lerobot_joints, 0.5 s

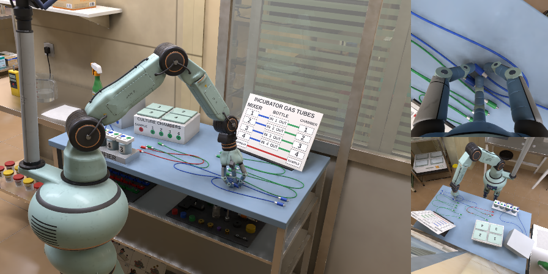R joints 38 44 98 -21 27 -108, 404 -387 19, -1 -26 -97, 2 97 -26, 20, tips 0 -18 146, 15 9 147, -15 9 146. Torso joints 314. Base. Camera -963 -968 897, 80 43 -42, 49 -87 5
{"j1.pos": 37.5, "j2.pos": 43.8, "j3.pos": 98.3, "j4.pos": -21.0, "j5.pos": 26.9, "j6.pos": -107.8, "grip.pos": 14, "thumb_x.pos": 0.0, "thumb_y.pos": -17.9, "thumb_z.pos": 146.1, "index_x.pos": 15.4, "index_y.pos": 8.9, "index_z.pos": 146.5, "middle_x.pos": -15.4, "middle_y.pos": 8.7, "middle_z.pos": 146.2, "t1.pos": 313.5, "forward.pos": 0.0, "left.pos": 0.0, "turn_left.pos": 0.0}

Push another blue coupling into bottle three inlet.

{"j1.pos": 37.7, "j2.pos": 44.3, "j3.pos": 97.9, "j4.pos": -20.5, "j5.pos": 27.0, "j6.pos": -108.4, "grip.pos": 14, "thumb_x.pos": 0.0, "thumb_y.pos": -19.1, "thumb_z.pos": 147.2, "index_x.pos": 13.6, "index_y.pos": 8.0, "index_z.pos": 146.6, "middle_x.pos": -13.6, "middle_y.pos": 7.8, "middle_z.pos": 146.2, "t1.pos": 313.4, "forward.pos": 0.0, "left.pos": 0.1, "turn_left.pos": 0.0}
